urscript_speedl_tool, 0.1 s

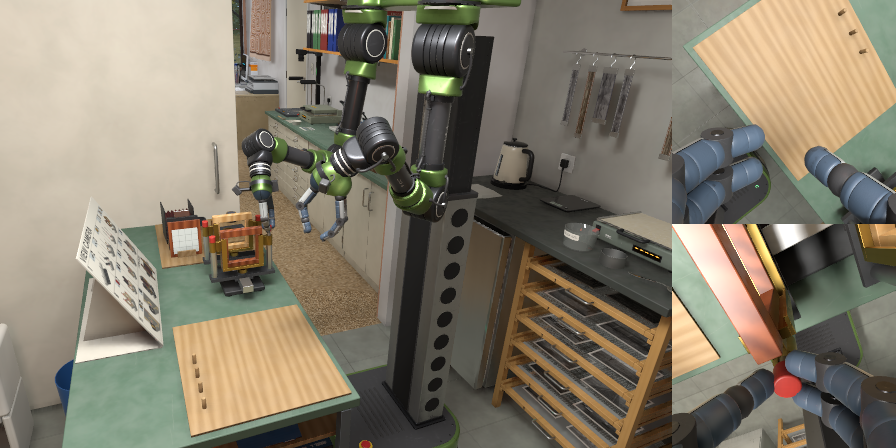R -178 533 1279, 13 99 1, -6 0 100, 7, tips 0 -14 145, 12 10 147, -12 12 147. L -25 407 958, -23 97 -11, -93 -19 31, 25, tips 0 22 145, 12 -21 147, -12 -21 147. Base. Camera 1605, 2 38 93, 100 -4 0

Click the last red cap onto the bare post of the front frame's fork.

speedl(in_tool([0.007, 0.005, 0.028, 0.00, 0.00, 0.00]), a=5) # right
rq_move(255) # right
set_thumb([0.000, 0.000, 0.000]) # right
set_index([0.000, 0.000, 0.000]) # right
set_middle([0.000, 0.000, 0.000]) # right
speedl(in_tool([0.000, 0.000, 0.000, 0.00, 0.00, 0.00]), a=5) # left
rq_move(204) # left
set_thumb([0.000, 0.000, 0.000]) # left
set_index([0.000, 0.000, 0.000]) # left
set_middle([0.000, 0.000, 0.000]) # left
set_base([0.000, 0.000, 0.00])
